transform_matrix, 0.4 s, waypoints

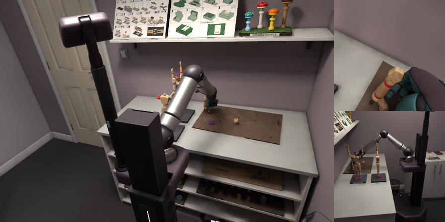R 726 -50 45, 1 20 -98, 100 -7 0, 14, tips 15 26 124, 16 67 126, 6 43 74, -10 40 66, -21 40 59. Base. Camera -644 -398 859, 77 39 -50, 39 -91 -10
matrix: 0.069 0.998 0.011 0.726 0.976 -0.070 0.204 -0.050 0.205 -0.003 -0.979 0.045; gripper: 0.014; thumb: 0.015 0.026 0.124; index: 0.016 0.067 0.126; middle: 0.006 0.043 0.074; ring: -0.010 0.040 0.066; little: -0.021 0.040 0.059
base: 0.000 0.000 0.000

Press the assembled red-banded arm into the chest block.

matrix: 0.083 0.996 0.028 0.726 0.969 -0.088 0.231 -0.050 0.233 0.008 -0.972 0.033; gripper: 0.006; thumb: 0.015 0.031 0.124; index: 0.016 0.060 0.126; ring: -0.010 0.041 0.066
